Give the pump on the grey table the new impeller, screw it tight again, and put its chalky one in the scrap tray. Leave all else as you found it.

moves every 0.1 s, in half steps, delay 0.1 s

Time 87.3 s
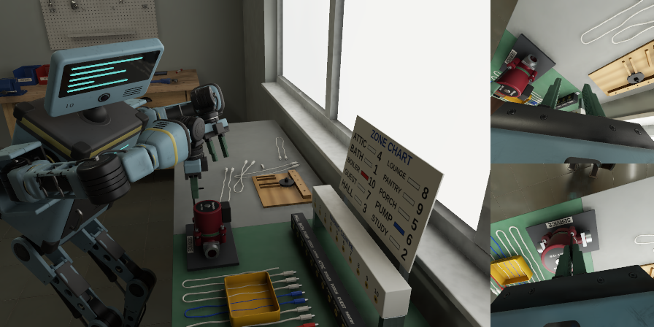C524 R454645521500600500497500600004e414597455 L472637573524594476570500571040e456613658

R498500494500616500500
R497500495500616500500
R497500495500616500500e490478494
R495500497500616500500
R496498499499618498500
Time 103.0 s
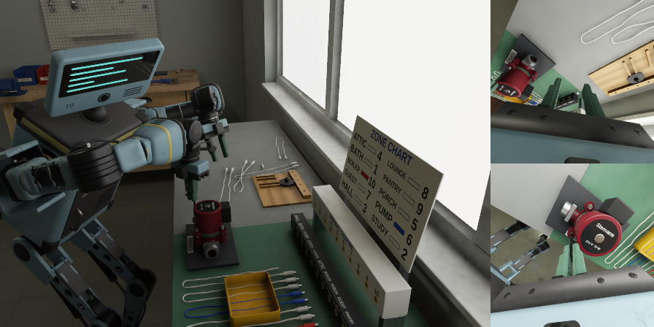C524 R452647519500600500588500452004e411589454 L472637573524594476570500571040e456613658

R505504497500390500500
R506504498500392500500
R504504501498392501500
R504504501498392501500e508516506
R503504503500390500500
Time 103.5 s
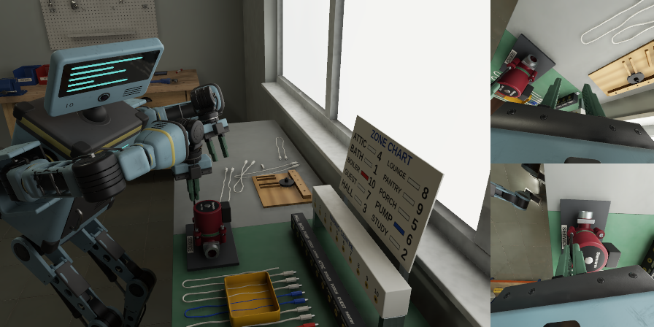C524 R454647520500600500586500551004e412594453 L472637573524594476570500571040e456613658

R503504503500390500500
R501504504498390501500e505510505
R501504504499392502500
R499504504499390502500
R497504505500390500500
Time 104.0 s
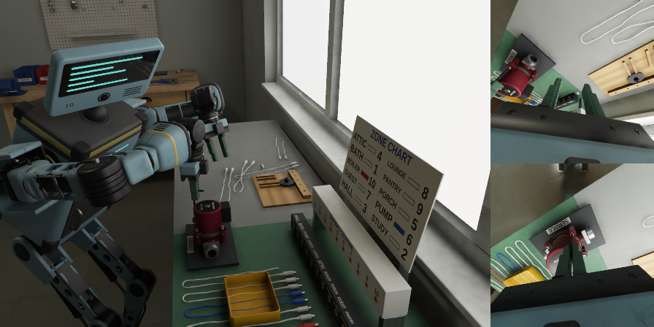C524 R454647521500600500501500600004e414598454 L472637573524594476570500571040e456613658

R497504503500390500500
R497502503501398502500e503506505
R496494501499436502500
R498486501498486501500
R499482498498544501500
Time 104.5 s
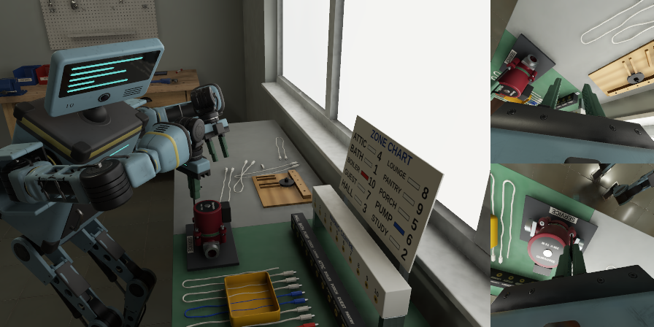C524 R454646522500600500429500570004e415600455 L473637573524594476570500571040e456613658

R501484498500588500500
R502492499500606500500
R502498501500610500500
R505500503500610500500e497478505
R505498505500610500500
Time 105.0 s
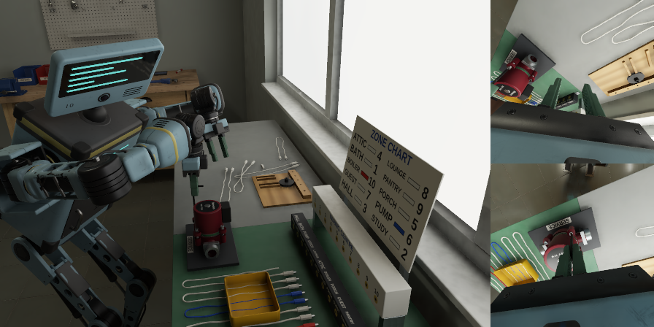C524 R454643522500600500507500600004e414597456 L473637573524594476570500571040e456613658

R506498507500610500500
R506500509500610500500
R509500510500610500500
R511500511499610498500e499478513
R513500511499612498500
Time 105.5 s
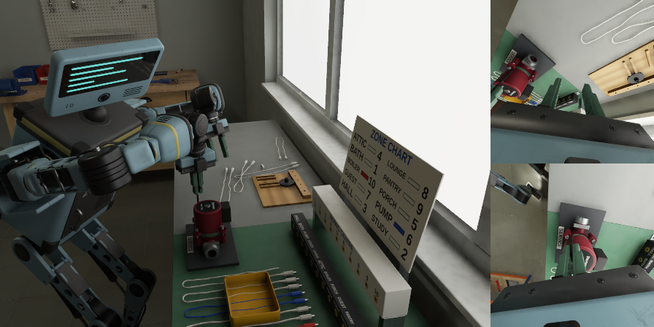C524 R456643524500600500590500544004e414592458 L472637573524594476570500571040e456613658

R513498511500610500500
R517500508500610500500
R517500508500610500500e501480520
R519500507500612500500e499476521
R520498505500610500500
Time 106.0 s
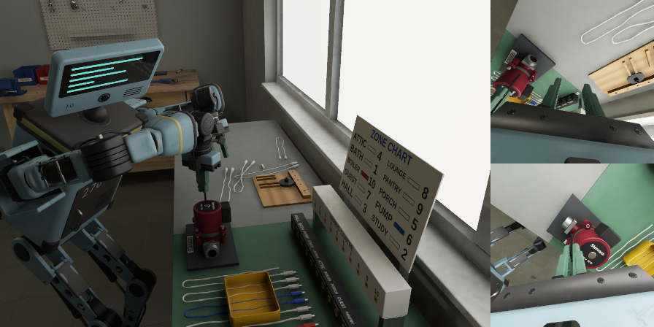C524 R461643526500600500583500444004e415587463 L472638573524594476570500571040e456613658

R520498505500610500500
R519500503500610500500
R521500501499610498500
R520500499500610500500
R518500497500610500500e497478519
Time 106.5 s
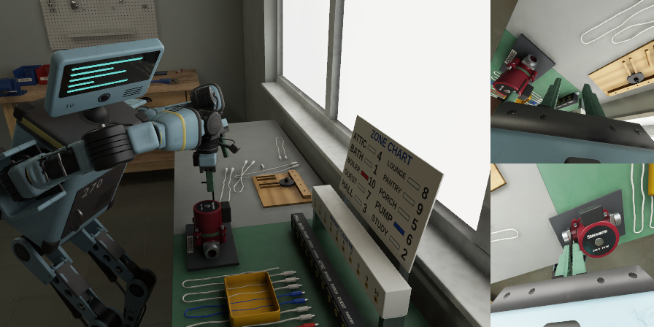C524 R466643527500600500493500400004e415583468 L472637573524594476570500571040e456613658

R516498498500610500500
R514498496500610500500
R514500496500610500500
R511500495500610500500
R509498496500610500500
